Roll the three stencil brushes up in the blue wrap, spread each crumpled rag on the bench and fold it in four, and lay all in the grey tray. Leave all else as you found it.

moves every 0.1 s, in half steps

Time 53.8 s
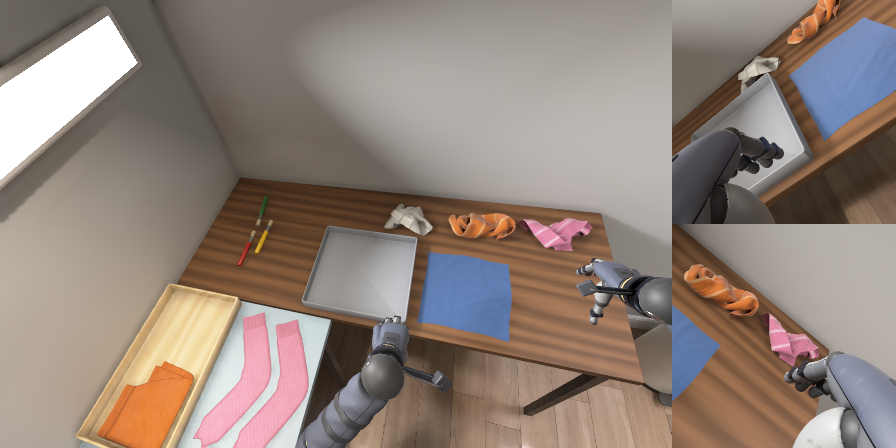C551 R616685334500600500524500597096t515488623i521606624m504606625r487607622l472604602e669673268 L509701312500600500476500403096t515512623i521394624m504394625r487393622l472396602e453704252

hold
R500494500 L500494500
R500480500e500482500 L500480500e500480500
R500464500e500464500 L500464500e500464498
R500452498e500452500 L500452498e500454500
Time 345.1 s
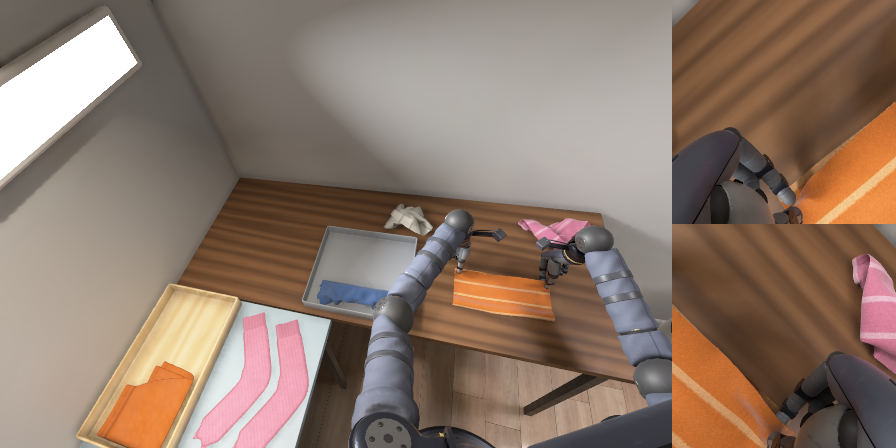C551 R621734367487588454506547588000t514536624i516557625m506544570r490541563l479539557e636694290 L565734384491588453465453419000t515464624i516443625m506456570r490460563l478460557e508684327

R500496506t501495500i499506500r500500502 L502494506t500506501i499493501m500500502r500500502
R502494508t500493500i499507500m500500502r500500502l500500502 L502494506t500507500i499493500r500500501l500500501
R502492506i500503500r500500502 L502494506i500497500m500500502r500500501
R502494504r500500502 Lm500500502
Lt500501500
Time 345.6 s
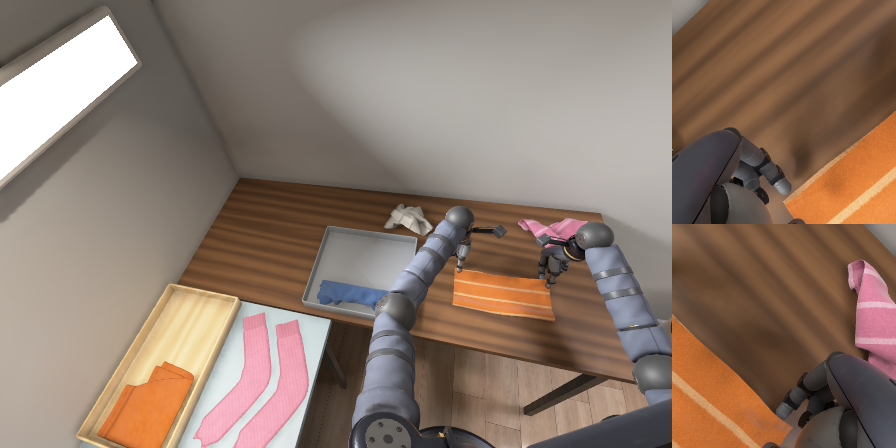C551 R622732368487588454506547588013t515527624i515566626m507544575r490541565l478539560e636693292 L565732385491588453465453419013t515473624i515433625m506456573r490460566l478461559e509682328

Lm500500502
hold
Rt500499500i500501500 L500498500t500501500
R500494502502498500500 L500492502502502500500
R502486504506496500500t500498500i500503500 L500484506506502498500t500502500i500498500
R506476504510496500500 L498476508508504496500
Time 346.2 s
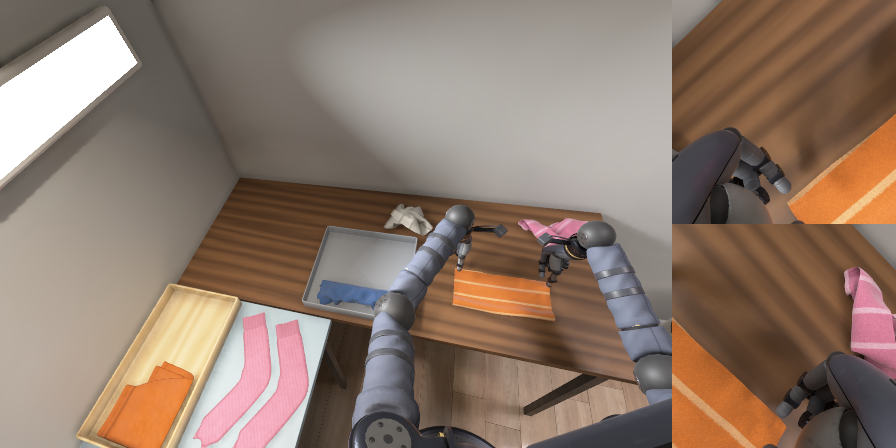C551 R622730369487589456504544589015t515525624i515568626m507544575r490540566l478539560e636693291 L566730386491589456463456418016t515475624i515432625m507456574r490460566l478461560e508682328

R508472504512496498500 L498474506510508494500t500502500i500497500
R510472500516496499500 L500474502510516492500
R512474496520498499500 L502478498508524492500t500502500i499498500
R514474493522502499500 L504480494508528492500
R514474491522502499500 L506482492508530492500t500502500i500498500
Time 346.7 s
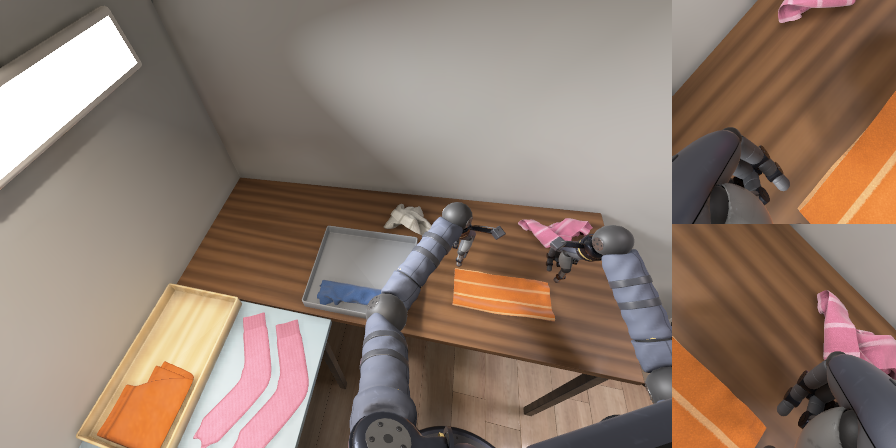C551 R625723369489595472504529596017t515525624i515569626m507544575r490540566l478539560e641696286 L566724387490593465446465423019t515477624i515429625m507456574r490460566l478461560e504683328

R518476489522500499500 L506482488508530492500t500502500
R520478491522500499500 L509482486508530492500t500503500i500498500
R524478489522502501500 L511484484508530492500
R527480487522502501500 L513484482508530490500t501502500i500498500
R529480485522502499500 L513486478508530490500
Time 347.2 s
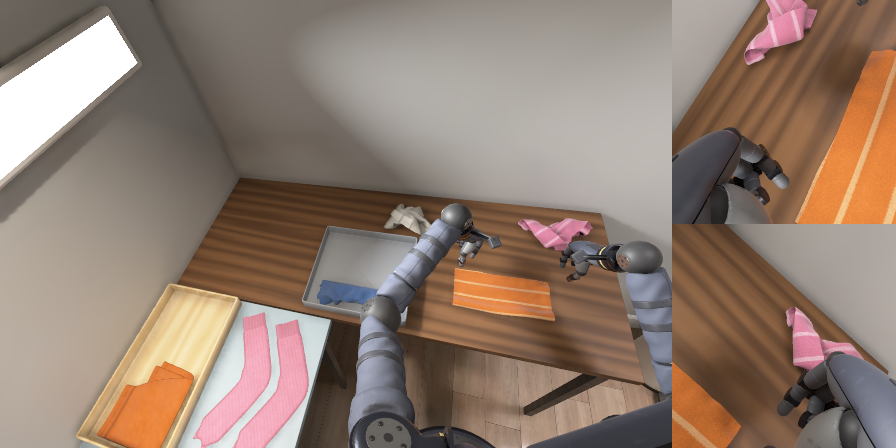C551 R631718367489599492505508600017t515525624i515569626m507544575r490540566l478539560e647701276 L569720383489596476424476439024t515480624i515426625m507456574r490460566l478461560e500685327

R531482485522500499500 L515488475506530492500t500502500i500498500
R535482483522500499500 L517490473506530492500
R537484483522502499500 L519490469508532492500t500503500i500498500
R539486481522502499500 L519492465508530492500
R539488479522500499500 L519494463508528492500i500498500e488510494
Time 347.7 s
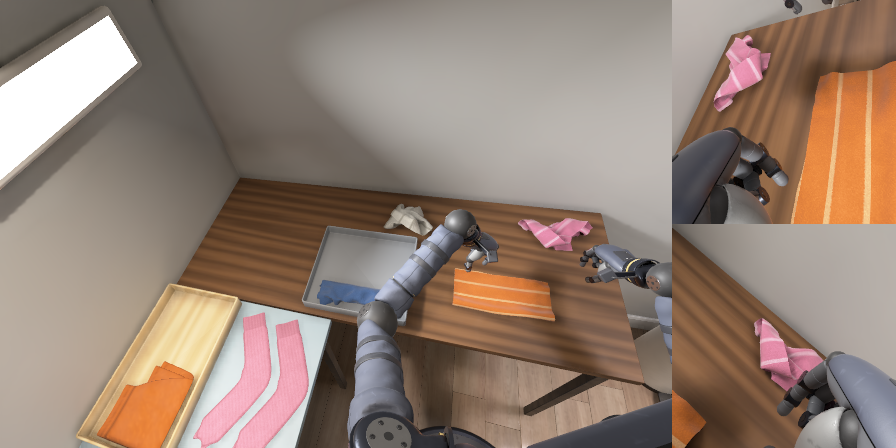C551 R641713364491599513506487599017t515525624i515569626m507544575r490540566l478539560e652705264 L574717375490599487409486462028t515483624i515424625m506456574r490460566l478461560e498688325

R535492483518500499500 L515498467506524492500
R527494487514500501500 L511498474504518494500
L507500486
R504500498
hold
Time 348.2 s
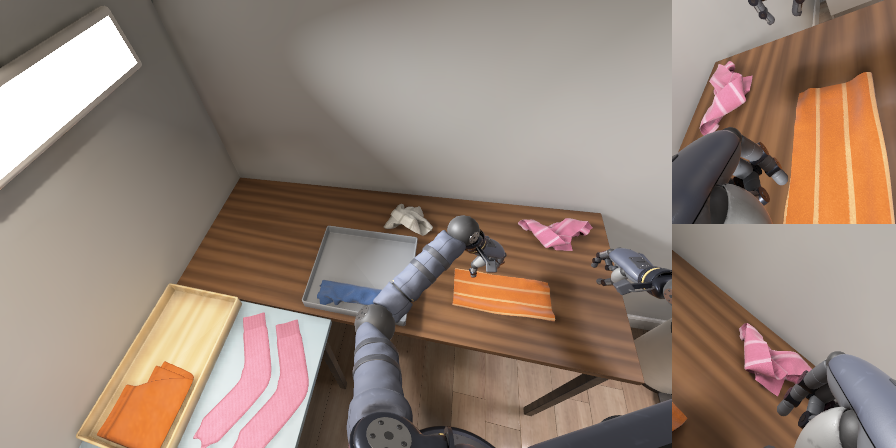C551 R646712362490597521505479598017t515525624i515569626m507544575r490540566l478539560e655706257 L576717371492599491405490471029t515483624i515423625m506456574r490460566l478461560e496689324

L500500502500500500500
L502500500500502500500
L510504494502508498500
L519512487502514498500t500501500i500499500
L529522479502522496500
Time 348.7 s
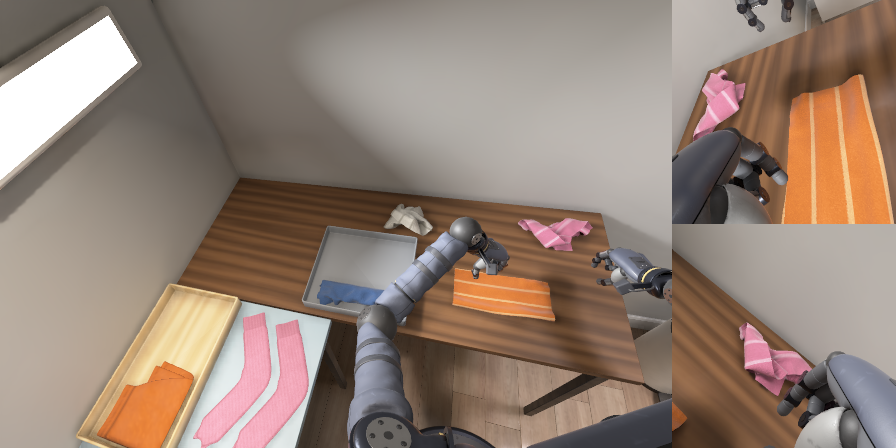C551 R646712362490597521506479598017t515525624i515569626m507544575r490540566l478539560e655706257 L579719369493599492403491478029t515484624i515422625m506456574r490460566l478461560e498690324

L535526475504530496500t500502500i500499500
L535528477506534494500
L533528479506534494500i500499500
L527528481506534494500
L523528485504532494500
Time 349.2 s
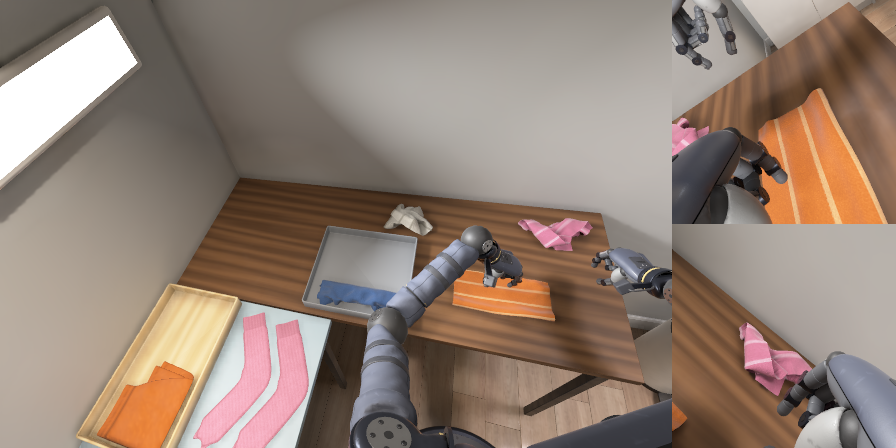C551 R646712362490597521506479598017t515525624i515569626m507544575r490540566l478539560e655706257 L587727364496600499400496509031t515485624i515421625m506456574r490460566l478461560e504691323

L516526489502524496500
L512526490502516498500
L510524490502512498500
L508524492500508498500
L504520496500506498500
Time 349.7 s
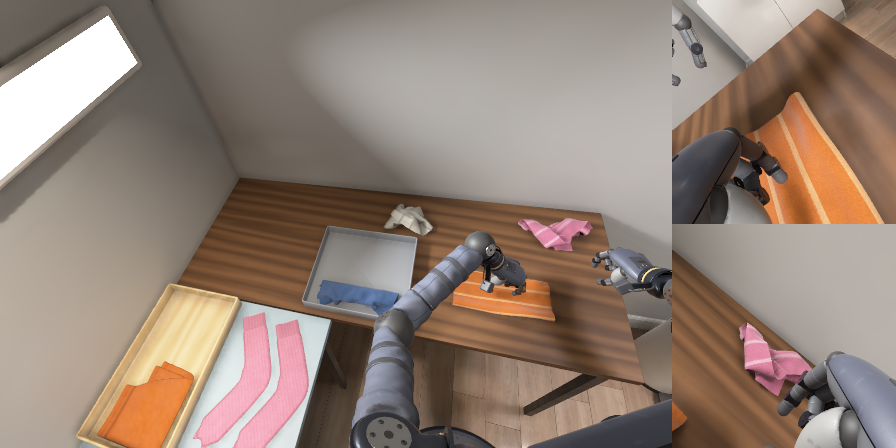C551 R646712362490597521506479598017t515525624i515569626m507544575r490540566l478539560e655706257 L591733362498600501402498522032t515485624i515421625m506456574r490460566l478461560e507692321

L502514498500504500500
L500506498500502500500
hold
L500500500
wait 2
L500502500
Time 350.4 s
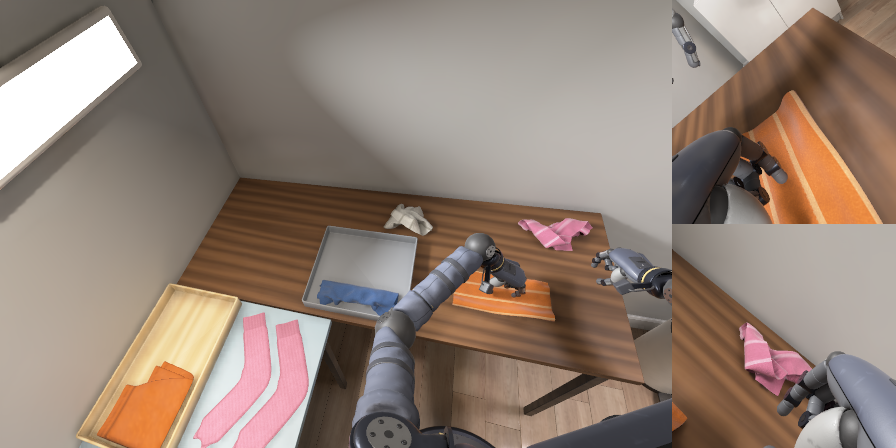C551 R646712362490597521506479598017t515525624i515569626m507544575r490540566l478539560e655706257 L591735362498600501403498523032t515485624i515421625m506456574r490460566l478461560e508693321

L500506500
L500508500
L500508500
L498506500
L498506500
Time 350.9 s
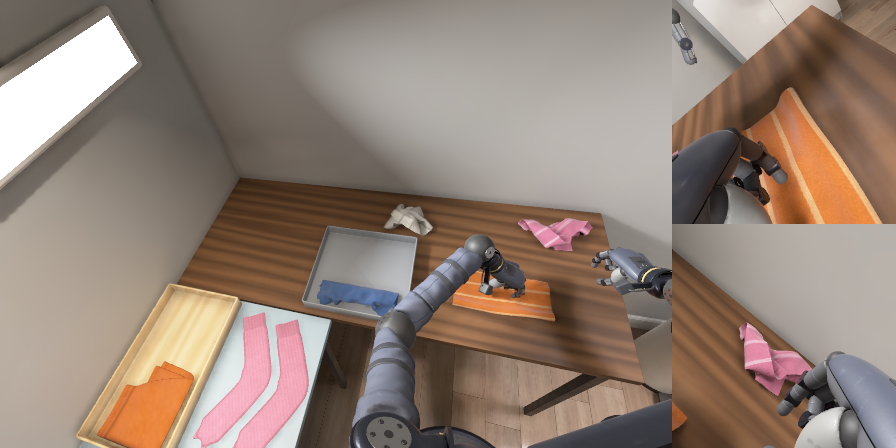C551 R646712362490597521506479598017t515525624i515569626m507544575r490540566l478539560e655706257 L591736362498600501403498523032t515485624i515421625m506456574r490460566l478461560e508693321

L498508500
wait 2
L498508500t500499500i500501500
hold
L498508500
Lt500493500i501507500m500500499r500500499l500500499
L498510500t501486498i502514498m500500497r500500497l501500497
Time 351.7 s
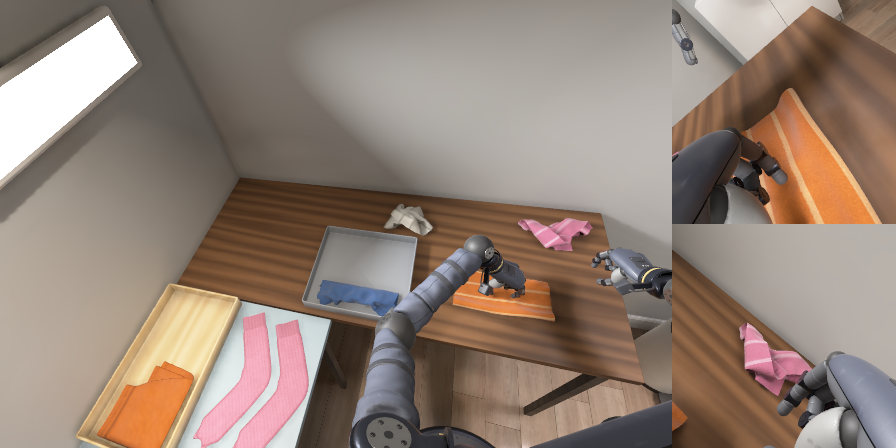C551 R646712361490597521506479598017t515525624i515569626m507544575r490540566l478539560e655706257 L591736362499600501403499523027t515481624i515423625m506456574r490460565l478461559e508693321

Lt501483497i502518497
Lt501487498m500500497r500500497l501499497
Lt500495500i500505500m500500497r500500497l501499497
Lt500501501i500499501m500500497
Lm500500497r500500497l500500498
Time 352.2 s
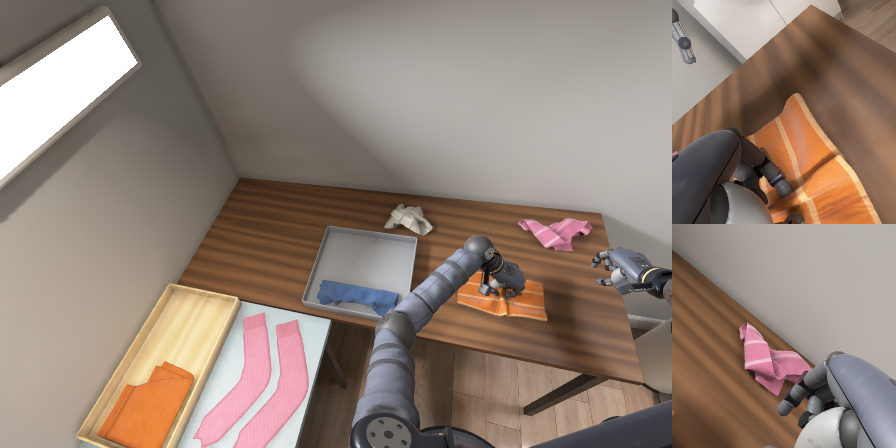C551 R646712361490597521506479598017t515525624i515569626m507544575r490540566l478539560e655706257 L591737362499600501403499523006t516468623i517438623m507456568r490460560l479460554e508693320

L498508500t499502501i499498501
Lt499504501i499496501m500501500r500499500l501500500
Lt499508501i499492502m500500502r500499504l501501502
Lt500511501i499489502r500501504l500501505
Lt500510501i499489502m500500502
Lt500508501i499488502m500500502r500500502
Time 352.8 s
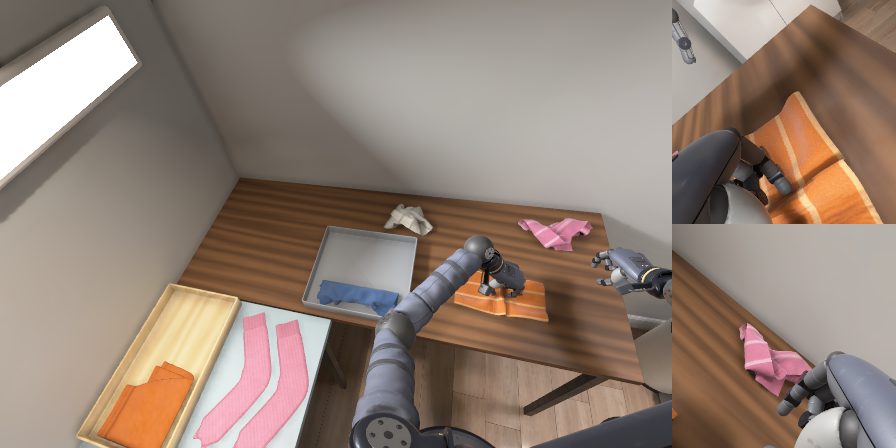C551 R646712361491597521505479598017t515525624i515569626m507544575r490540566l478539560e655706257 L591737362499600501403499523018t515478624i516433624m507456570r490461563l479461558e508693320

Lt500506501i499488502m500500502r500500502l500500502
Li499489502m500500502
Lt500499500i499495501m500500503r500499502
Li499497501
L500510500t500492499i500503500m500500501r500499500l500499499
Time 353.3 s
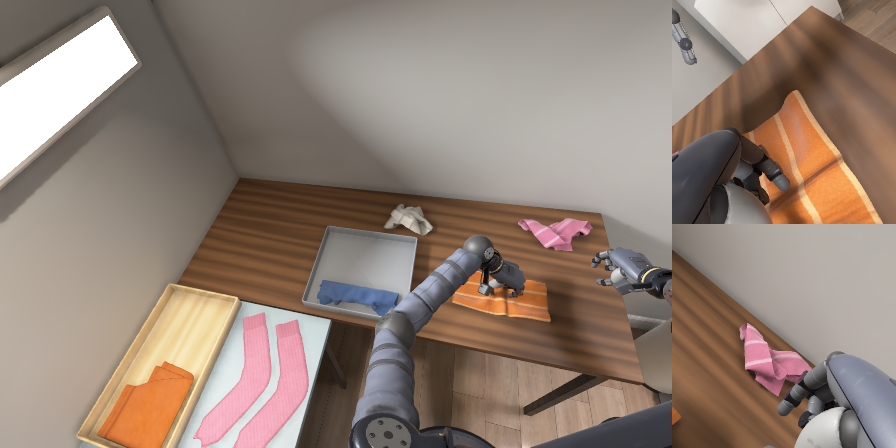C551 R646712361491597521505479598017t515525624i515569626m507544575r490540566l478539560e655706257 L591737362499600501403499523022t515480624i515430625m507456574r491460566l479461560e508693320

Lt501488499i501508499m500500497r500500497l501500497
Lt501485497i501512497l501500497
L496508502t501485496i502515496m500500497r499500497l501500497
Lt500490498i501510498m500500497r499500497l501500497
L496506500t500496500i500504500m500500497r500500497
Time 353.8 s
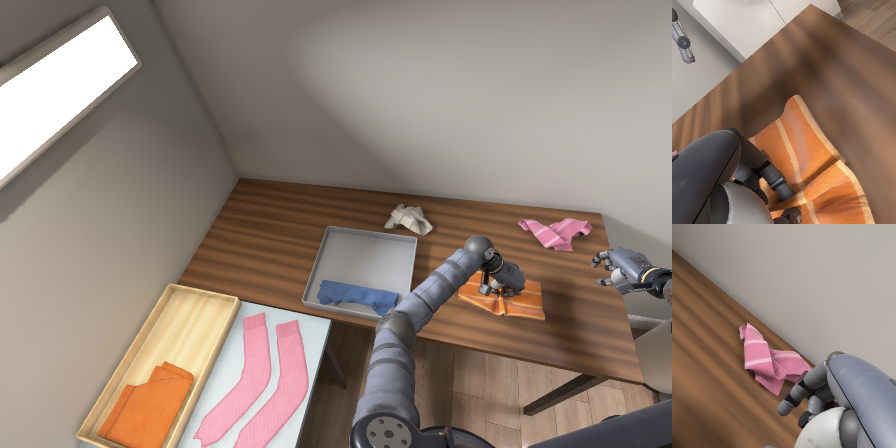C551 R646712362490597521506479598017t515525624i515569626m507544575r490540566l478539560e655706257 L591737362499600501403499523000t516462621i517443622m507456570r490460562l479461556e508693320

L498506500t500502502i500498502m500500497r500500497l500500498
L498508500i500498502m500500497r500499497l500500498
Lt500504502i499497502l500499499
L498510500i499496502m500499499r500498499
Lm500500501r500499501l500499501
Lt500505501i499494501m500500502r500500502l500500501
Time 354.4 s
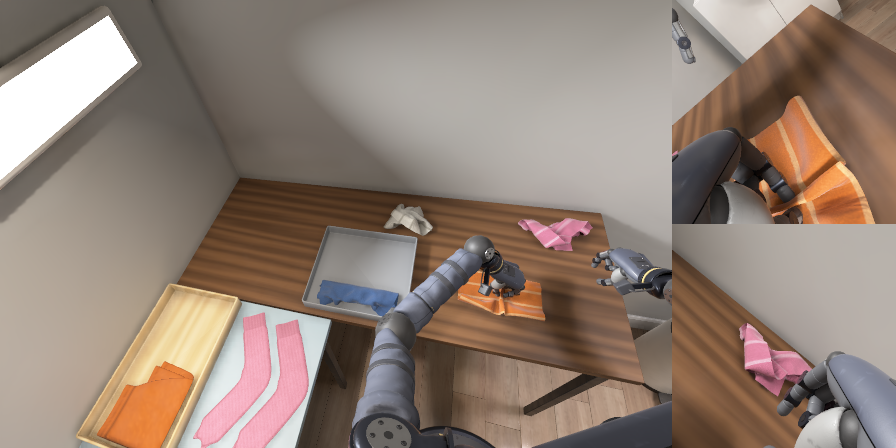C551 R646712361490597521505479598017t515525624i515569626m507544575r490540566l478539560e655706257 L591737362499600501403499523000t516463623i516444623m507456566r490458559l479460554e508693320

L498510502t500508502i499492502m499500505r500501504l501501502
Lt499510502i498490502m499500504r500500504l500501505
L498508500i498490502r500500504l500501505
Lt499509501i498490502m500500502l500500503
Lt500508501i499491502m500500502r500500502l500500502
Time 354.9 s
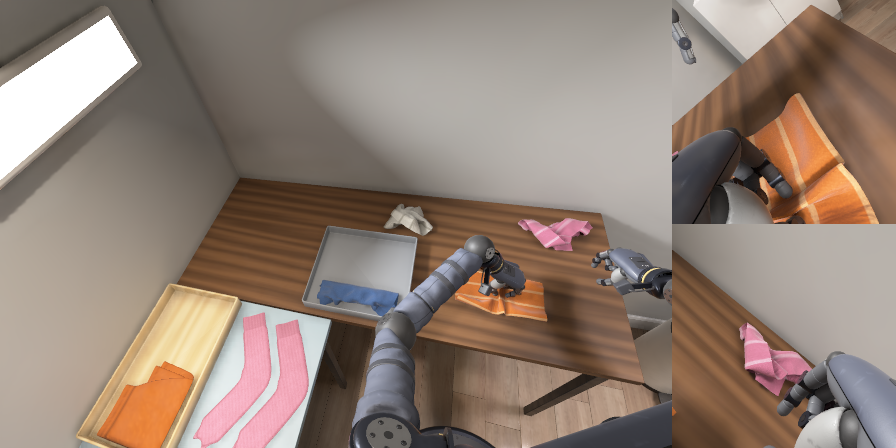C551 R646712361490597521505479598017t515525624i515569626m507544575r490540566l478539560e655706257 L591737362499600501403499523009t515471624i515437624m506456571r490459564l479461559e508693321

Lt500507501i499491502m500500502
Lt500504501i499492502m500500502r500501501
Lt500502501m500500502
Lt500497500i499497501
L498510500t501491498i501504499l501500499
Lt502484496i502512497m500500497r500500497l501500497
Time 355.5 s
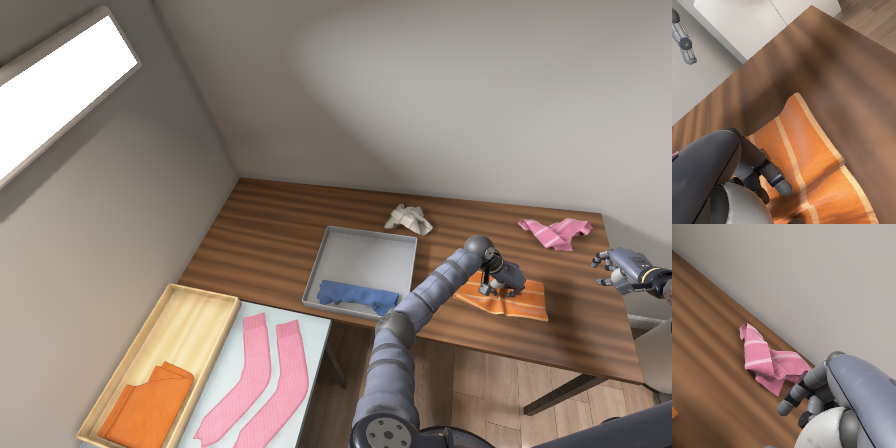C551 R646712361490597521505479598017t515525624i515569626m507544575r490540566l478539560e655706257 L591737362499600501403499523008t515470624i516437625m506456574r490460566l479461559e508693321

Lt502482495i502516495
Lt501485495i502515495m500500497r500500497l501500497
Lt501487495i502512495m500500497r500500497l501500497
Lt501489496i502510496m500500497
L498508500t501491497i502509497m500500497r500500497l500500498
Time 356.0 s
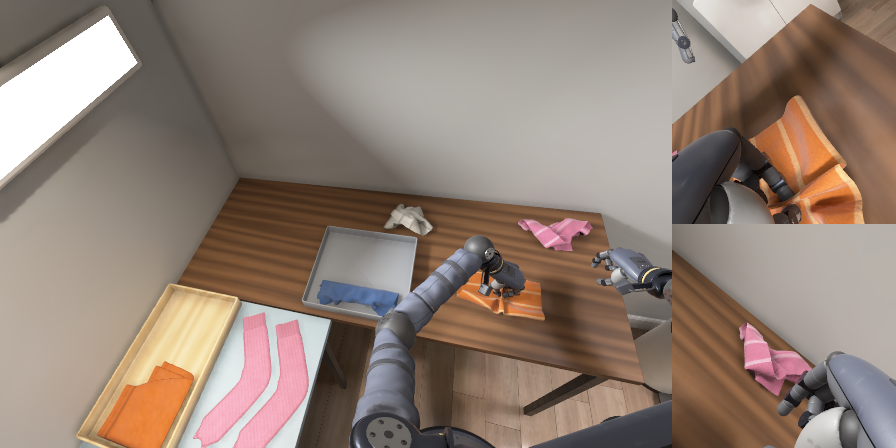C551 R646712362490597521506479598017t515525624i515569626m507544575r490540566l478539560e655706257 L591737362499600501403498523000t516461622i517445623m506456569r491460561l480461555e508693320

Lt501493498i501507498m500500497r500500497l500500498
L498510500t500495499i500505499m500500497l500500498
Lt500496499i500504499m500500497r499499498l500499498
Lm500500497
L498510502t501493498i501506498m500499498l500499499
Lt501489496i502510496r500499499l500499499
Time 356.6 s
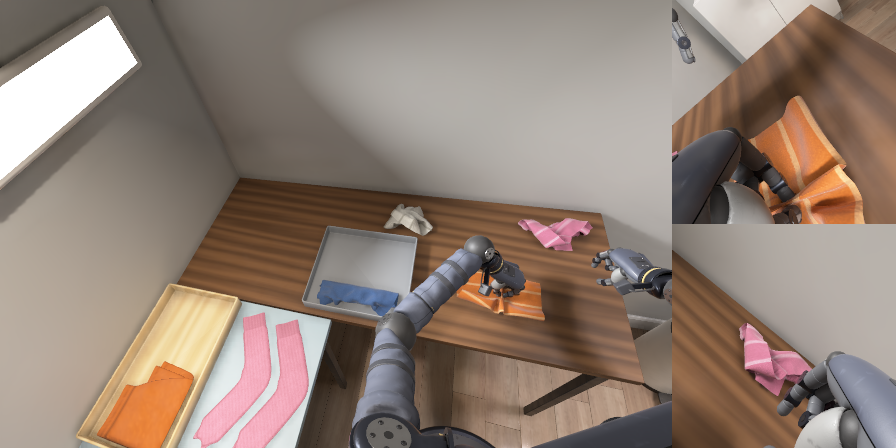C551 R646712361490597521505479598017t515525624i515569626m507544575r490540566l478539560e655706257 L591737362499600501403499523000t516461622i517445623m507456564r490460558l479460552e508693320

Lt502484494i503514494
Lt503478491i504520491r500498499l500499499
Lt502477490i503522490
Lt502477489i503522489m500500499
Lt503476489i505523489
L498510500t503475489i504524488
hold
Lt503474488r500499499
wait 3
L498508500
hold
hold
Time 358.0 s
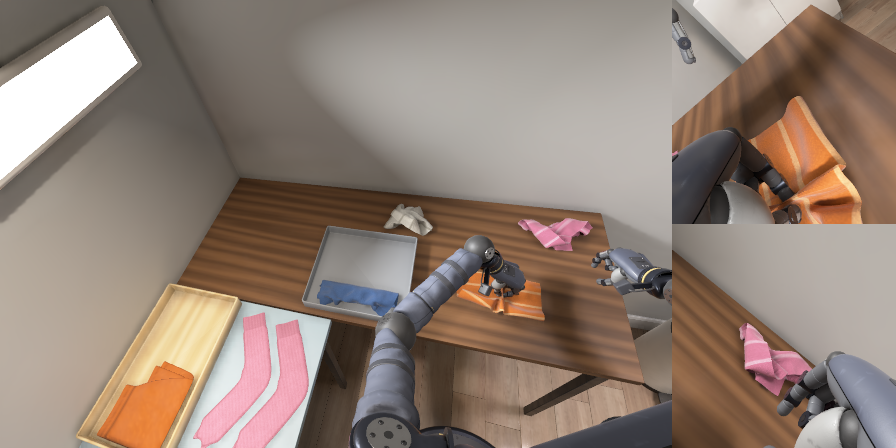C551 R646712361490597521506479598017t515525624i515569626m507544575r490540566l478539560e655706257 L591737362499600501403498523000t516460623i516445624m507455562r490457556l478459551e508693320

L498506500
L498504502
L498496502i505525487
L498490500
L500482500
L500476500
L500472500
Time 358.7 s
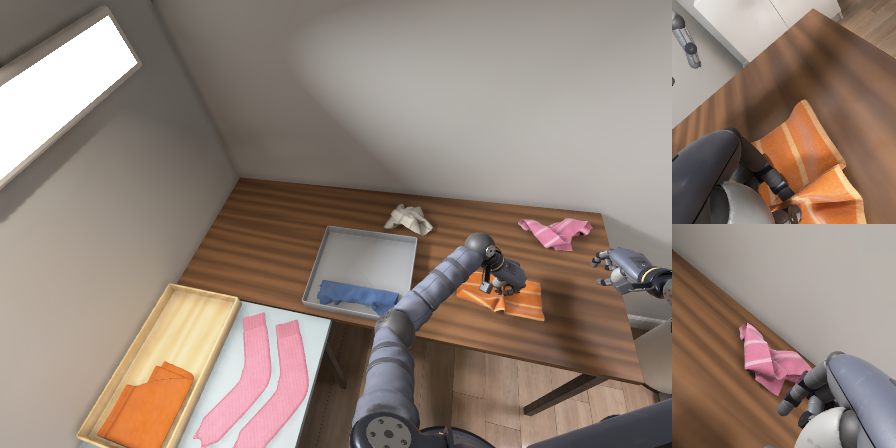C551 R646712362490597521506479598017t515525624i515569626m507544575r490540566l478539560e655706257 L591733362498600501403498523000t516460623i517445624m507455562r490457556l478459551e508692321

L500472500
L500468500
L498462500
L498454500
L498452500
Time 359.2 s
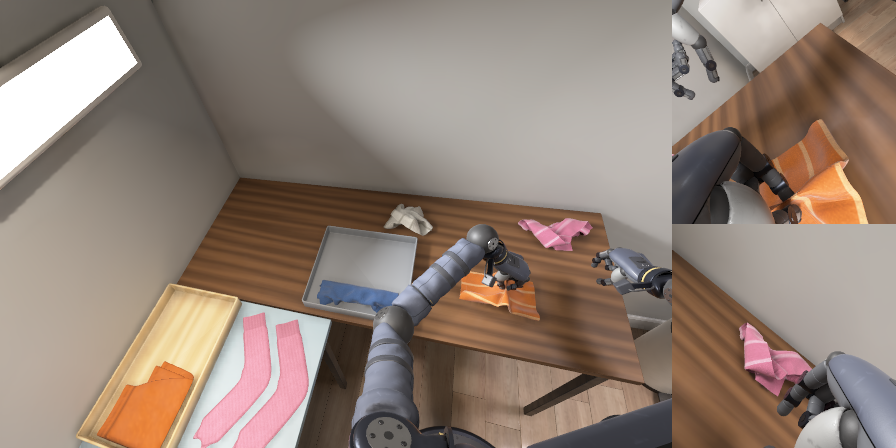C551 R646712362490597521506479598017t515525624i515569626m507544575r490540566l478539560e655706257 L590725362498600501403498523000t516460623i517445624m507455562r490457556l478459551e507690323

L500450502
L500448502
L500448500
L498450500
L494454502498500498500
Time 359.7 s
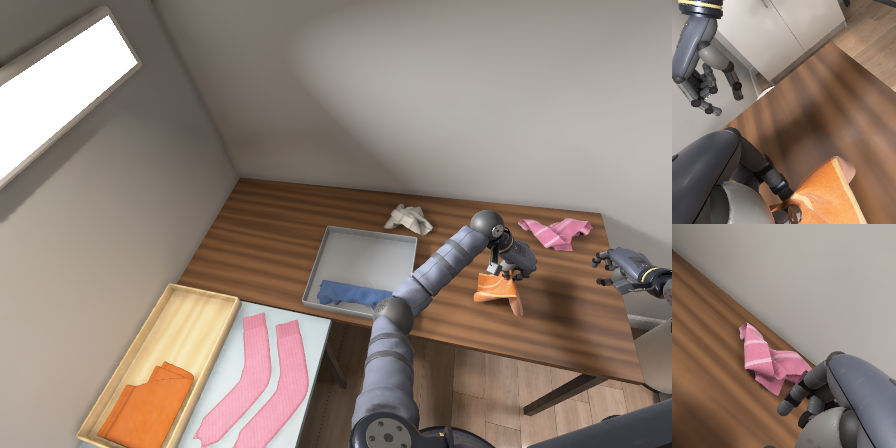C551 R646712362490597521506479598017t515525624i515569626m507544575r490540566l478539560e655706257 L590710362498600501403498523000t516460623i517445624m507455562r490457556l478459551e507685327

L490460506
L480462509498500496500
L469464515498500494500
L459466520498500494500
L455470520498500494500
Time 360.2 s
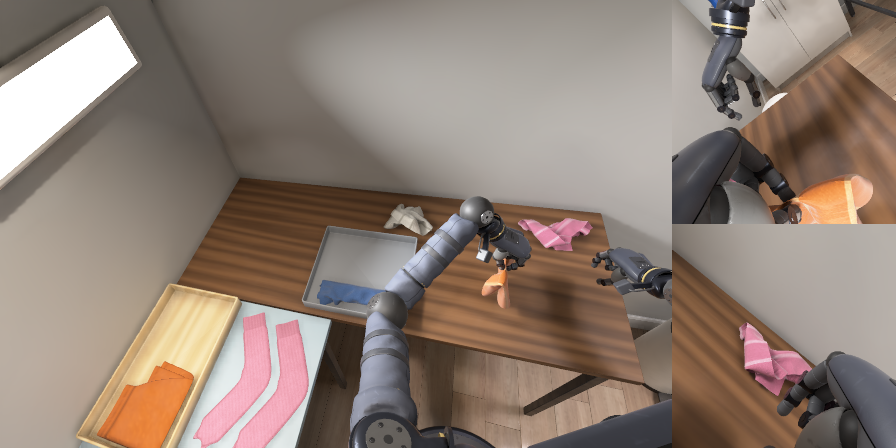C551 R646712362490597521506479598017t515525624i515569626m507544575r490540566l478539560e655706257 L584700365502600499403503523000t516460623i517445624m507455562r490457556l478459551e503682329

L461476519
L469484513498502498500
L484490507
L494496502500500500500
L500500500
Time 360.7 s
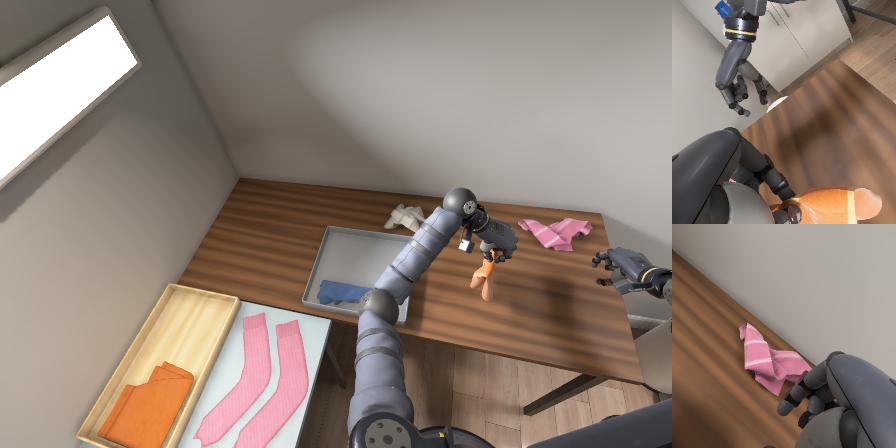C551 R646712362490597521506479598017t515525624i515569626m507544575r490540566l478539560e655706257 L578696368505600499403505524000t516460623i517445624m507455562r490457556l478459551e499680330

hold
hold
hold
hold
hold
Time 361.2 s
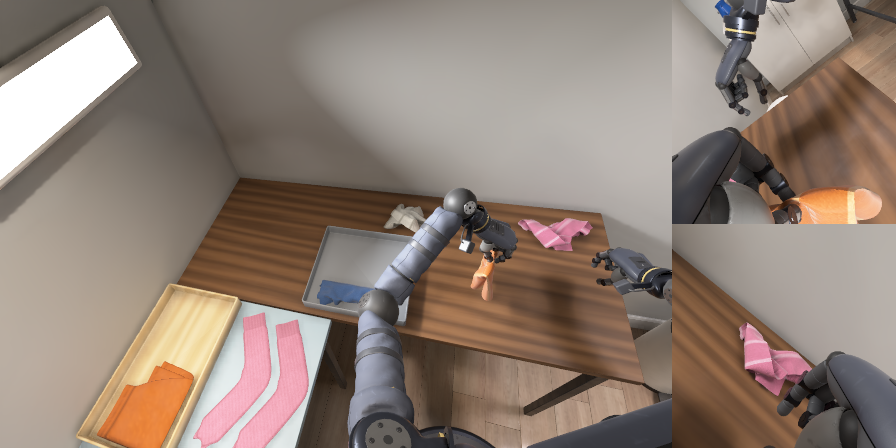C551 R646712362490597521506479598017t515525624i515569626m507544575r490540566l478539560e655706257 L578697368505600499403505523000t516460623i517445624m507455562r490457556l478459551e499681329

hold
hold
hold
hold
hold
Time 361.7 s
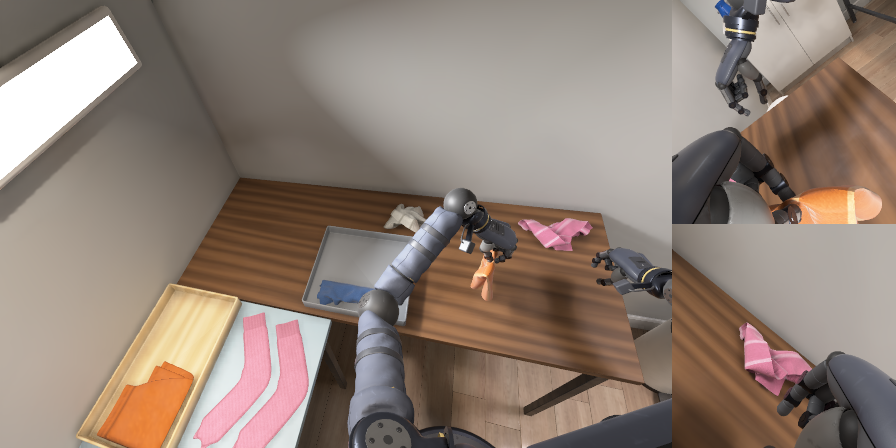C551 R646712362490597521506479598017t515525624i515569626m507544575r490540566l478539560e655706257 L578697368505600499403505523000t516460623i517445624m507455562r490457556l478459551e499681329

hold
hold
hold
hold
hold
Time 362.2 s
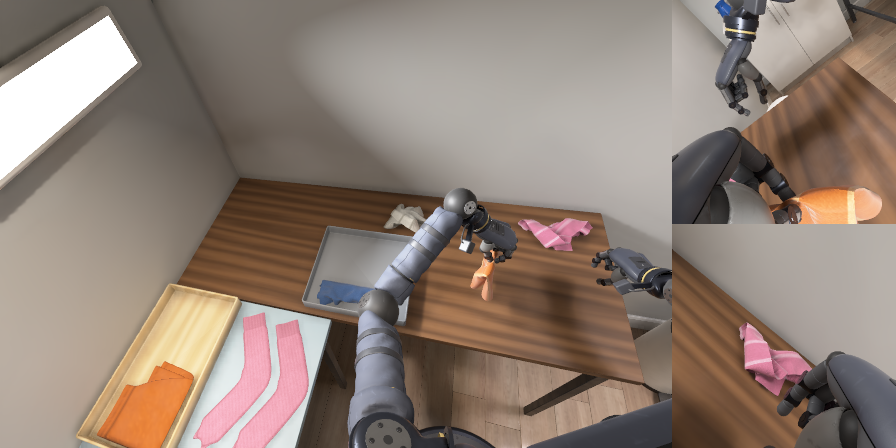C551 R646712362490597521506479598017t515525624i515569626m507544575r490540566l478539560e655706257 L578697368505600499403505523000t516460623i517445624m507455562r490457556l478459551e499681329

hold
hold
hold
hold
hold
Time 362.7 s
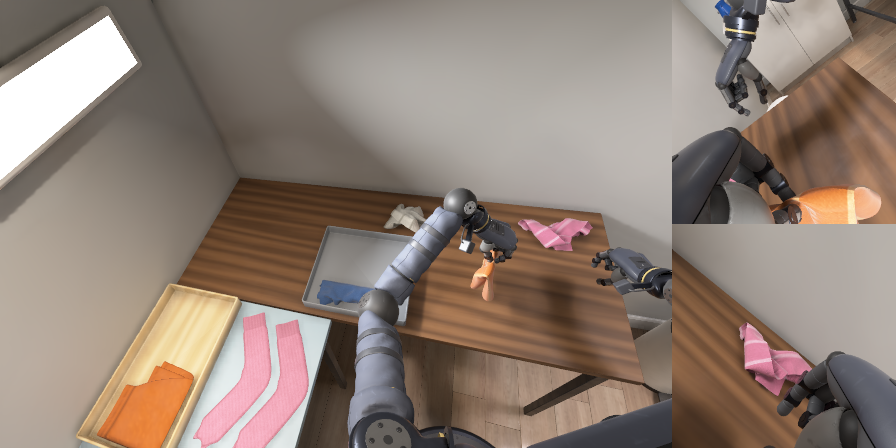C551 R646712362490597521506479598017t515525624i515569626m507544575r490540566l478539560e655706257 L578697368505600499403505523000t516460623i517445624m507455562r490457556l478459551e499681329

hold
hold
hold
hold
hold
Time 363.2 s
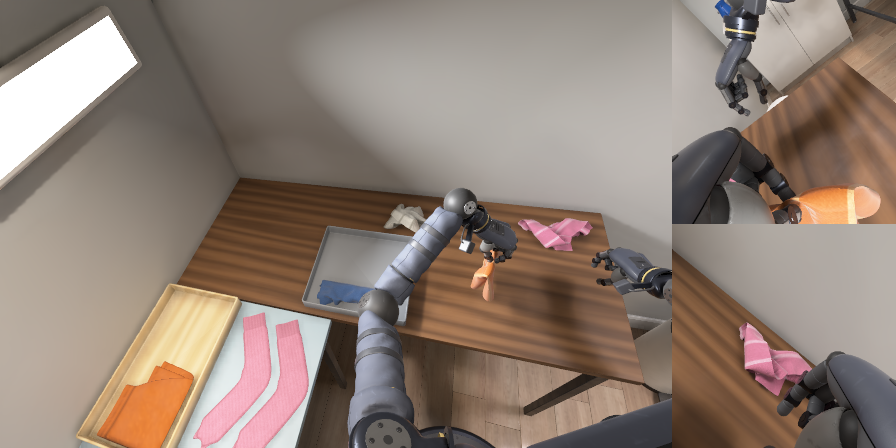C551 R646712362490597521506479598017t515525624i515569626m507544575r490540566l478539560e655706257 L578697368505600499403505523000t516460623i517445624m507455562r490457556l478459551e499681329

hold
hold
hold
R498500502502494500500
R498502502504486500500
R500504504506478502500
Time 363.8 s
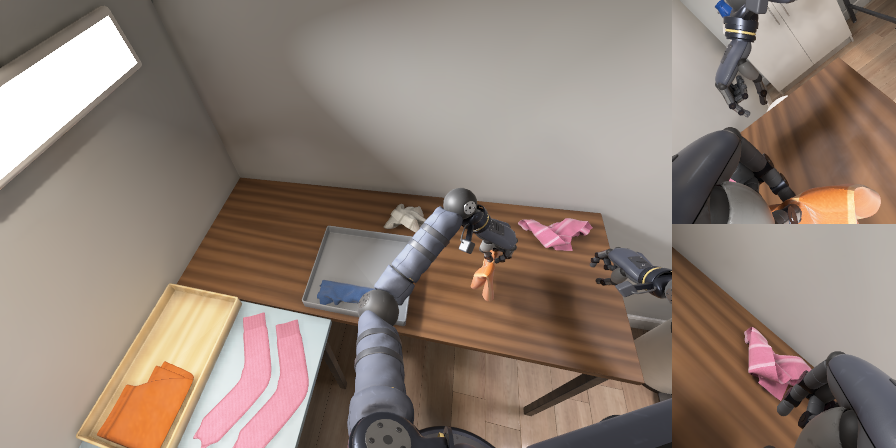C551 R645713362489597522499478597017t515525624i515569626m507544575r490540566l478539560e656706256 L578697368505600499403505523000t516460623i517445624m507455562r490457556l478459551e499681329

R502504504508472502500
R502504506510468504500
R500504506510468504500
R500504508510468504500
R500504508508468502500
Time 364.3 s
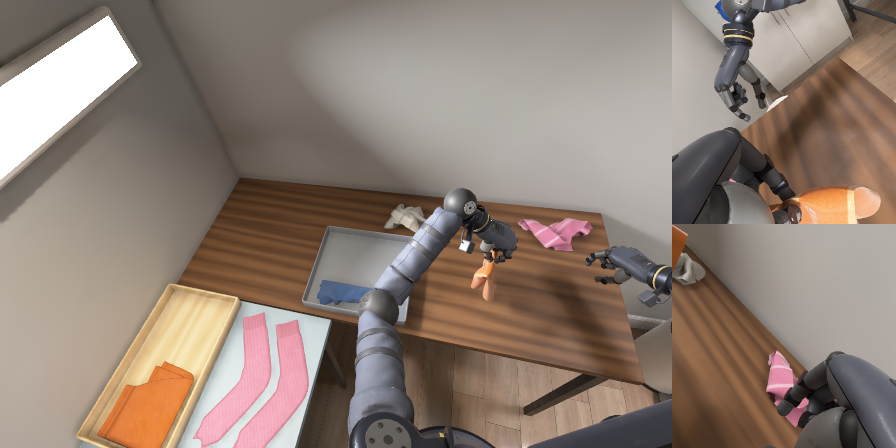C551 R645714364479594525472469591017t515525624i515569626m507544575r490540566l478539560e659703256 L578697368505600499403505523000t516460623i517445624m507455562r490457556l478459551e499681329

R500504506508468502500
R500504506510470502500
R500504506510470504500
R498504508508468504500
R500504508510468502500
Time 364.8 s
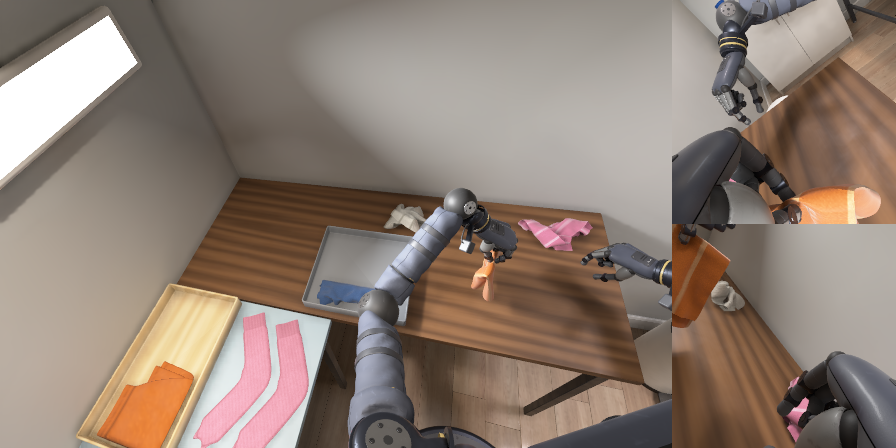C551 R644715366468591525449461576017t515525624i515569626m507544575r490540566l478539560e659700262 L578697368505600499403505523000t516460623i517445624m507455562r490457556l478459551e499681329

R500506508510468502500
R500506508508468502500
R498504508508468502500
R498504508510468502500
R498504508510468504500
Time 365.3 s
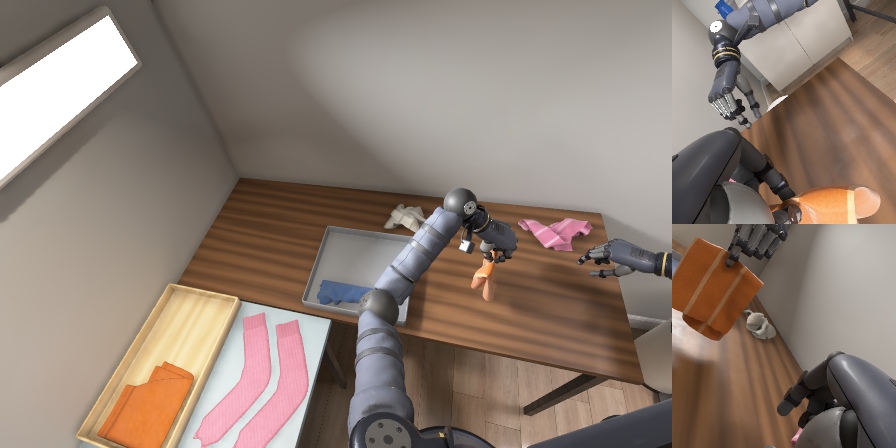C551 R644716368459588522430453554017t515525624i515569626m507544575r490540566l478539560e658695272 L578697368505600499403505523000t516460623i517445624m507455562r490457556l478459551e499681329

R500504508508468504500
R500504508508468502500
R500506508508468502500
R500504508508470502500
R500504508508474500500
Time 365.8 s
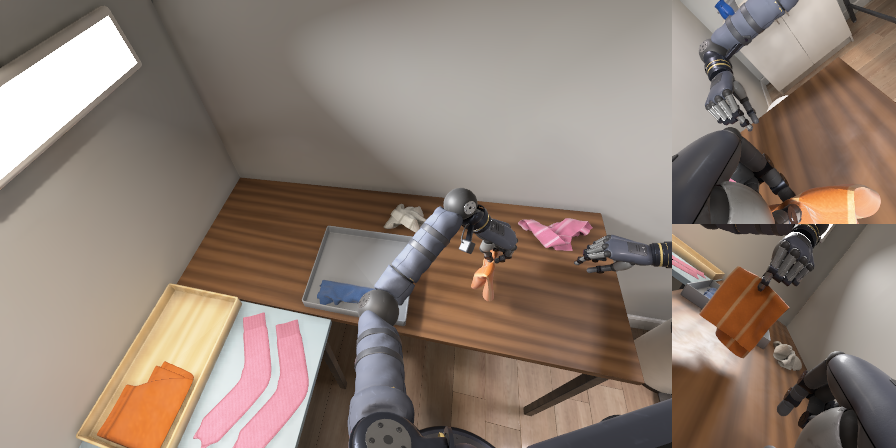C551 R643717370450585516420448529017t515525624i515569626m507544575r490540566l478539560e654682288 L578697368505600499403505523000t516460623i517445624m507455562r490457556l478459551e499681329

R498502504506482500500
R498500500502490500500
R500500498
hold
hold
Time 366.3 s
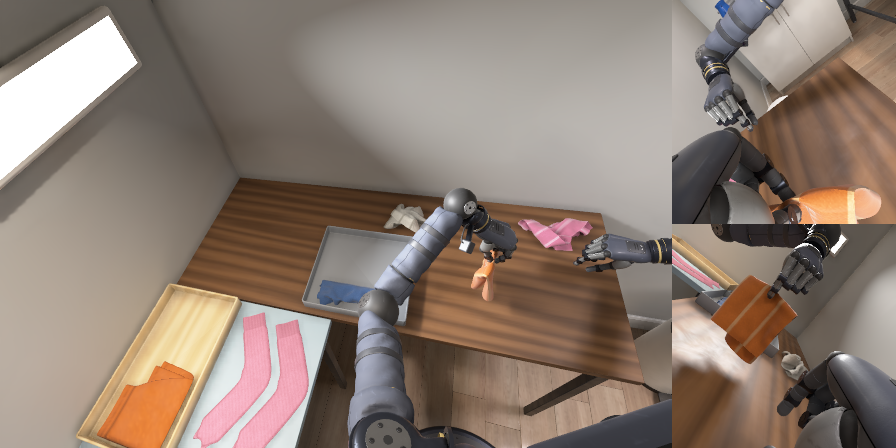C551 R643717370449585514418447522017t515525624i515569626m507544575r490540566l478539560e652673295 L578697368505600499403505523000t516460623i517445624m507455562r490457556l478459551e499681329

L482494507
L461490515502500502500
L439484524502500506500
L423480527502500508500
L415478531502500510500
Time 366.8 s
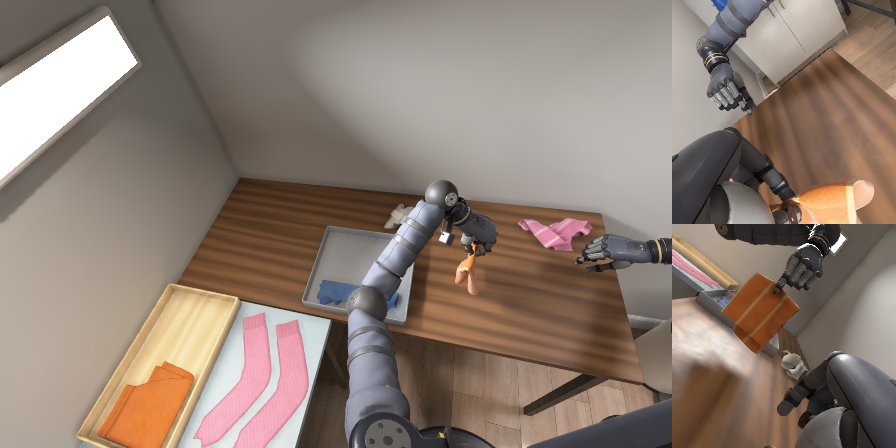C551 R643717370449585514418447522017t515525624i515569626m507544575r490540566l478539560e652673295 L563693373500600500403500523000t516460623i517445624m507455562r490457556l478459551e493678330

L415480531502500510500
L415484531502500510500
L415488529502500510500
L413492529504500508500
L413498527504500508500
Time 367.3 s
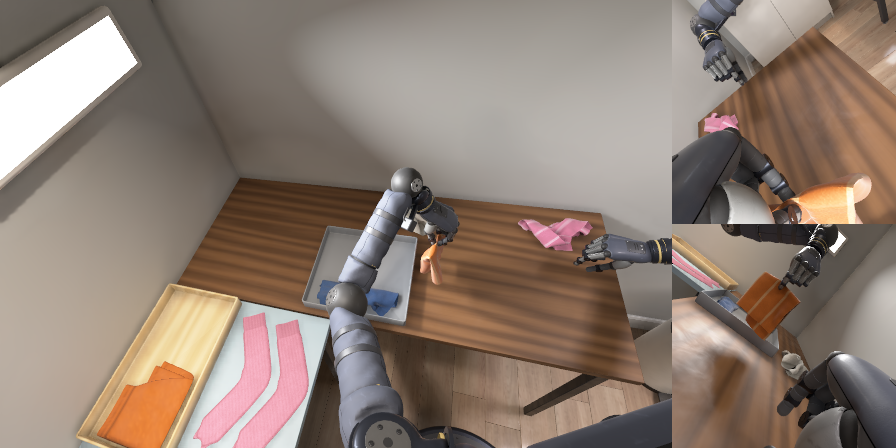C551 R643717370449585514418447522017t515525624i515569626m507544575r490540566l478539560e652673295 L540690381492600502403492523000t516460623i517445624m507455562r490457556l478459551e482673331

L411500527502500510500
L409500529502500510500
L409500529502500510500e458474496
L409500527502500510500e452464496
L407502527502500510500e456466494
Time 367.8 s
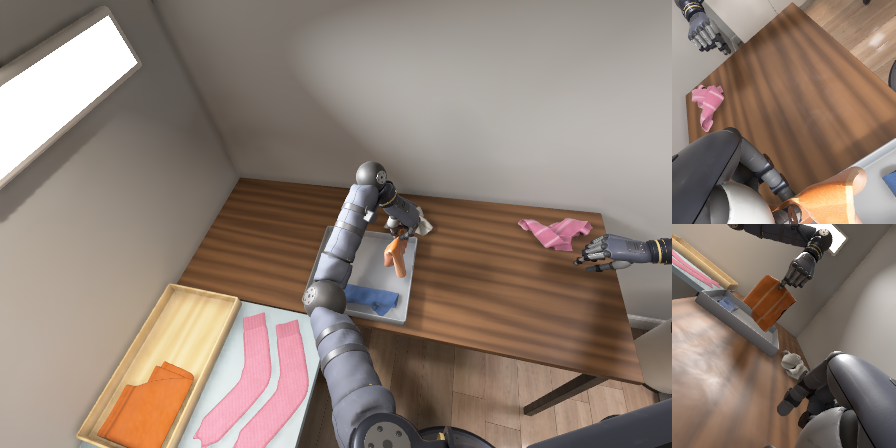C551 R643717370449585514418447523017t515525624i515569626m507544575r490540566l478539560e652673295 L515690388484599504404483523000t516461623i517446624m507455562r490457556l478459551e470667330

L409502527504500510500e466474495
L411502525504500510500
L413502525502500510500
L417502523502500510500
L421504521504500510500
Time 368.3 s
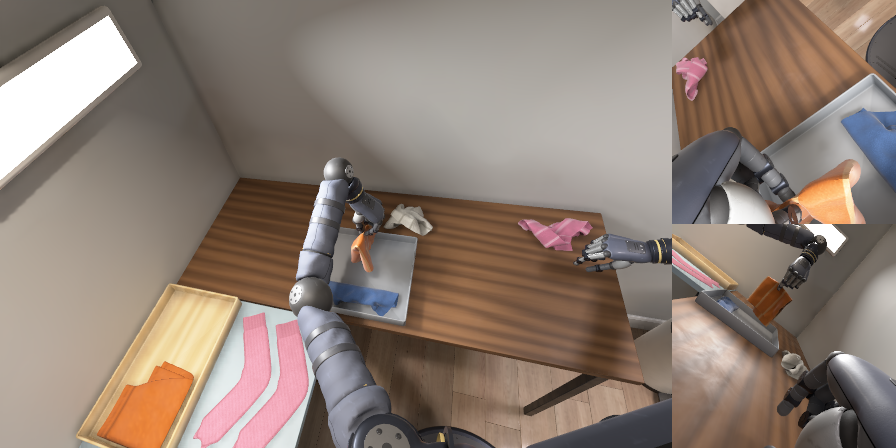C551 R643717370449585514418447523017t515525624i515569626m507544575r490540566l478539560e652673295 L492691395475597506406474522000t516461623i517446624m507455562r490457556l478459551e464661329

L421508519504500510500
L421510519504500510500
L423518519504500512500
L425524519504500512500
L435528516504500512500
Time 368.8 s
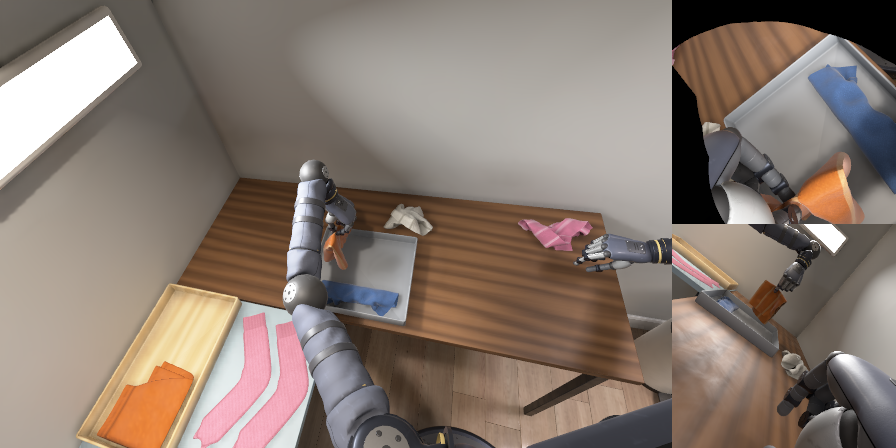C551 R643717370449585514418447523017t515525624i515569626m507544575r490540566l478539560e652673295 L471696400466594508409465521000t516461623i517446624m507455562r490457556l478459551e461657329

L452530512504502512500
L474534507502502512500
L492538502502500510500
L506542498504500510500
L512546496504500510500
